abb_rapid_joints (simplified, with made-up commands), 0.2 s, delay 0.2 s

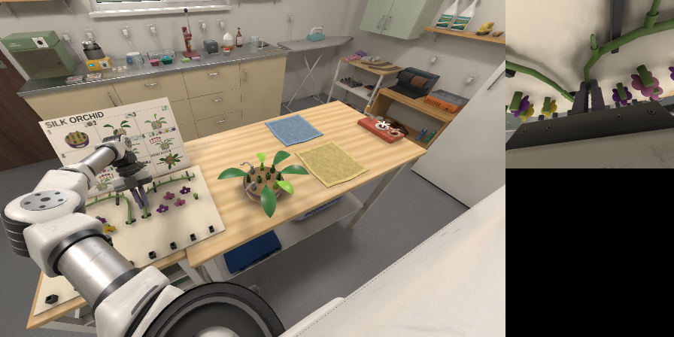R joints -39 96 115 58 63 104 -14, 761 150 28, -54 1 -84, 0 -100 -1, 7. Torso joints 663. Base. Camera 242 -36 606, 62 -31 -72, -45 -89 0
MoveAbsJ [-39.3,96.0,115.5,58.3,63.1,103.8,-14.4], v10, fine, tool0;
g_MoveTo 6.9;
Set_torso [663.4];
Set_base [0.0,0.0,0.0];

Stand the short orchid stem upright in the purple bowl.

MoveAbsJ [-40.5,98.8,113.7,62.5,61.4,104.7,-17.2], v150, fine, tool0;
g_MoveTo 0.0;
Set_base [-0.1,0.2,0.0];
